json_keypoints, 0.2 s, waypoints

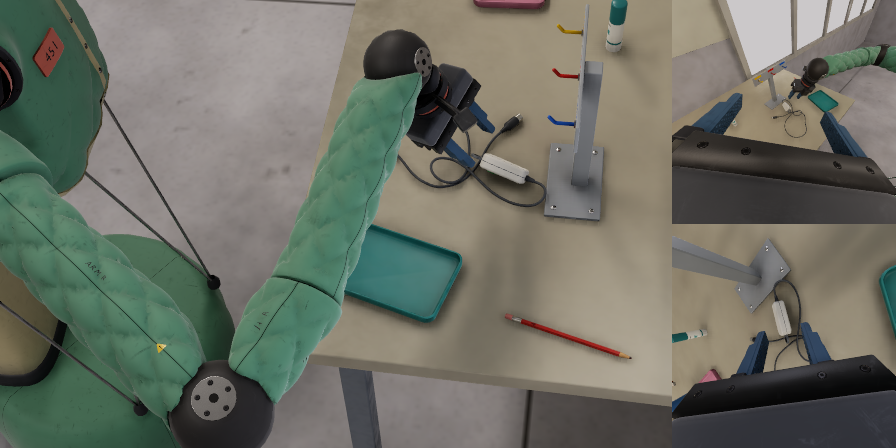R 764 -121 107, 48 11 -87, -50 -78 -38, 46. L 561 205 429, 59 -74 -33, -81 -51 -29, 110. Camera 744 -1177 1312, -11 60 -79, 99 6 -9
{"right": {"points": [706.4, -134.6, 210.8, 780.9, -95.4, 119.1, 748.0, -147.4, 94.1]}, "left": {"points": [490.8, 293.6, 469.4, 508.4, 171.8, 410.3, 613.6, 238.1, 448.3]}}

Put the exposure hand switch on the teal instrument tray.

{"right": {"points": [713.8, -136.9, 189.8, 792.6, -89.2, 105.9, 762.1, -139.6, 75.1]}, "left": {"points": [491.4, 293.0, 469.2, 508.9, 171.3, 410.1, 614.2, 237.4, 448.1]}}
